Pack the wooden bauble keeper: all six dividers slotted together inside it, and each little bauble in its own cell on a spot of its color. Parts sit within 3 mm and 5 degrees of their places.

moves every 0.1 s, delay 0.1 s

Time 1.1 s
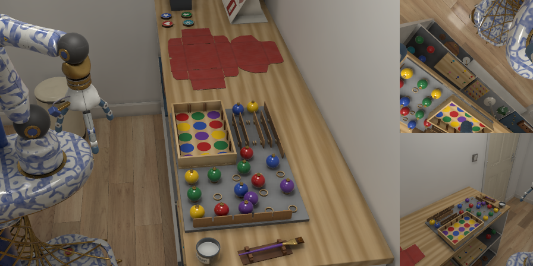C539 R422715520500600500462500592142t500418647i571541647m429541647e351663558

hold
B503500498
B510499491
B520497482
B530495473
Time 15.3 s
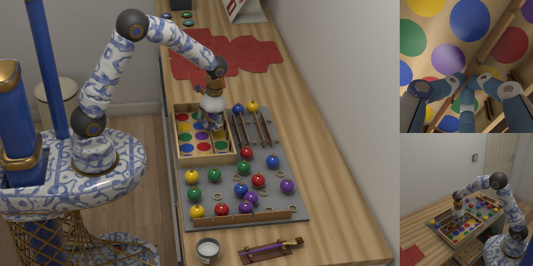C539 R508782610495600500599505513001t500491647i505505646m493505645e449673589

Rt500499500i501501500m499501500
Rt500498500i502501500m498501500
Rt500498500i502501500m498501500
Rt500496500i504502500m498501500
Rt500497500i503501500
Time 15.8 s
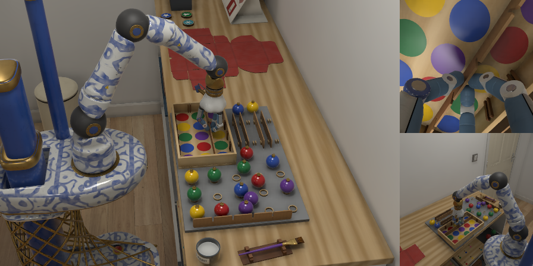C539 R508782610495600500599505513007t500488647i508507646m491507645e449673589

R500498500i503501500
R500492500t500494500i508503501m493503501
R500484498500501500500t500491500i510504501m490504501
R502477487499505500500
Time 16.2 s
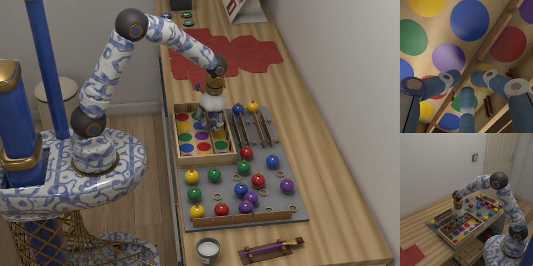C539 R508780610495600500599505513017t500482647i513509646m487509646e448672589

R505475475499511500500i505502500
R508480463499516500500
R509487455499519499500
R510493450499522499500
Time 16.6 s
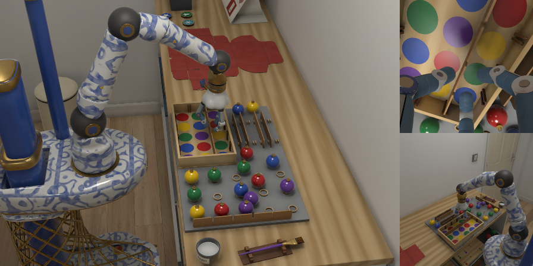C539 R510771598495600500600505495030t500476647i520512647m480511647e444669585

R510497448498523499500
R510499449498523499500e505502494
R510499448499523499500
R510499448499523499500
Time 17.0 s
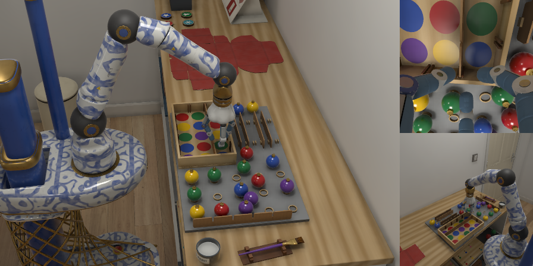C539 R514770576497600500592503462031t500476647i520512647m480512647e445669580

R510500446498523499500
R511501447498523499500
R511500447499523499500
R511500447499523499500
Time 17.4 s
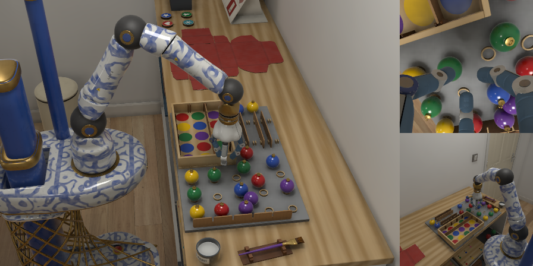C539 R519770553498600500574502433031t500476647i520512647m480512647e450671576

R510500447499523499500
R510501448499523499500
R510501449499522499500
R509502451499521499500
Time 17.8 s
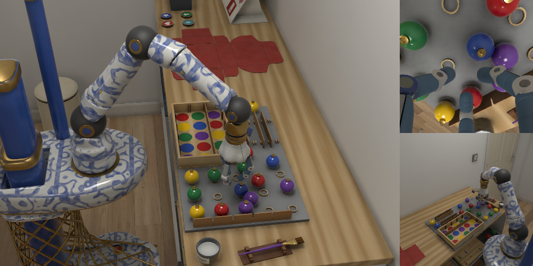C539 R523770531498600500547501412031t500476647i520512647m480512647e458676569

R509505454499520499500
R508509458499519499500
R507512464500516499500
R504513477500510499500
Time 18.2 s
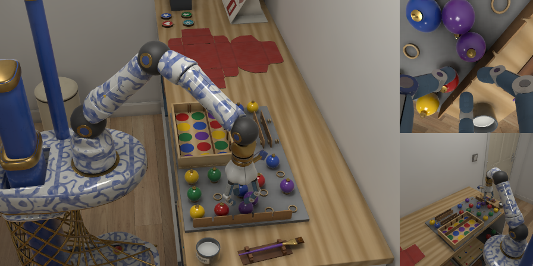C539 R526773512499600500519501402031t500476647i520512647m480512647e467683561

R502513488499505499500
R501508496499502499500
hold
hold
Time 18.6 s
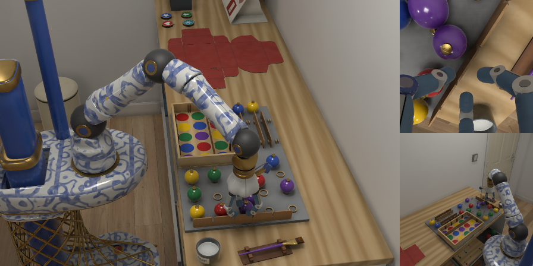C539 R527777507500600500512500401031t500476647i520512647m480512647e470688557

hold
hold
R497504500t500504500i498498500m502499500
R495509500t500506500i496497500m504498500
R496512500t500506500
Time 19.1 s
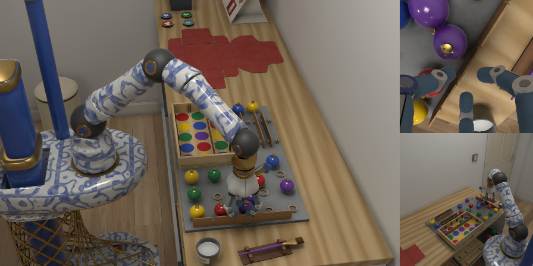C539 R527777507500600500512500401031t500476647i520512647m480512647e470687558

R498512501t500506500i496498500m504498500
R500511500t500506500i496498500m504497500
R500509500t500506500i496498500m504497500
R500506500t500506500i495497500m504497500
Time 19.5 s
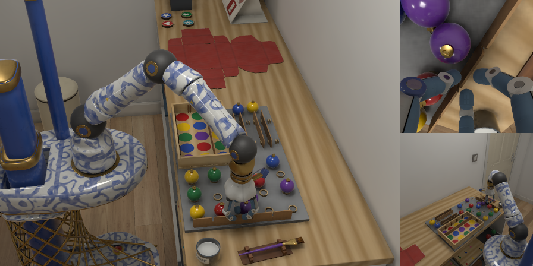C539 R526783507500600500512500401018t500485647i515509647m485509647e471688557

Rt500506500i495497500m505498500
Rt500506500i495497500m505498500
Rt500501499i499500499m505497499
Rm505496499
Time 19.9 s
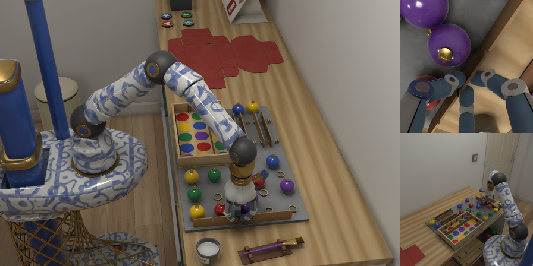C539 R526784507500600500512500401008t500491648i511507647m489507647e471689557

Rm505496499
Rm505496499
Rt500506498i496497498m504496497
R500499500t500510495i491494495m508494493
